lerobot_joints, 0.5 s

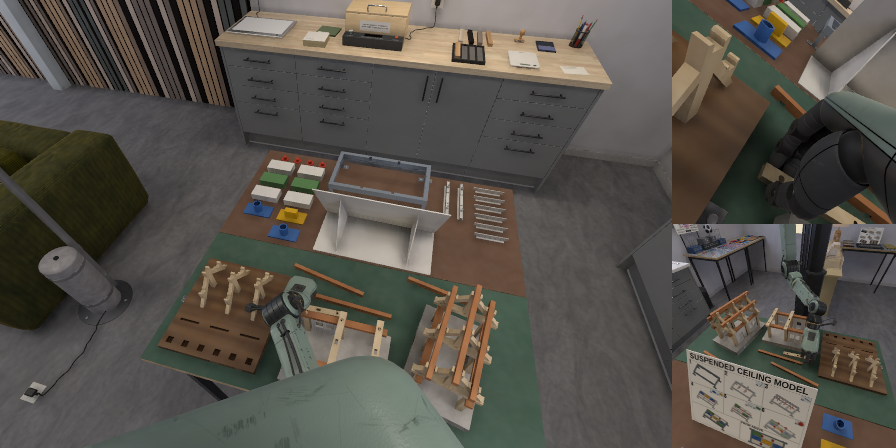R joints -95 9 76 -28 -57 48, 91 556 0, 1 2 -100, 54 84 3, 16, tips 19 38 149, 30 72 150, 8 73 150, -13 49 80. Torso joints 841. Base. Head 72 50. Camera 54 73 948, 20 61 -76, 95 -31 0
{"j1.pos": -95.5, "j2.pos": 9.2, "j3.pos": 76.1, "j4.pos": -27.5, "j5.pos": -56.5, "j6.pos": 47.7, "grip.pos": 14, "thumb_x.pos": 19.1, "thumb_y.pos": 37.9, "thumb_z.pos": 149.0, "index_x.pos": 30.3, "index_y.pos": 72.4, "index_z.pos": 150.1, "middle_x.pos": 8.2, "middle_y.pos": 73.4, "middle_z.pos": 149.9, "ring_x.pos": -13.4, "ring_y.pos": 48.5, "ring_z.pos": 79.7, "t1.pos": 841.4, "forward.pos": 0.0, "left.pos": 0.0, "turn_left.pos": 0.0, "pan.pos": 71.7, "tilt.pos": 49.8}

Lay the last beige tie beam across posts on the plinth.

{"j1.pos": -95.5, "j2.pos": 8.7, "j3.pos": 78.5, "j4.pos": -27.2, "j5.pos": -58.2, "j6.pos": 46.8, "grip.pos": 0, "thumb_x.pos": 20.2, "thumb_y.pos": 50.1, "thumb_z.pos": 146.0, "index_x.pos": 30.1, "index_y.pos": 67.6, "index_z.pos": 148.6, "middle_x.pos": 7.8, "middle_y.pos": 68.9, "middle_z.pos": 147.9, "ring_x.pos": -13.4, "ring_y.pos": 48.6, "ring_z.pos": 73.8, "t1.pos": 841.3, "forward.pos": -0.2, "left.pos": 0.0, "turn_left.pos": 0.0, "pan.pos": 71.6, "tilt.pos": 49.8}
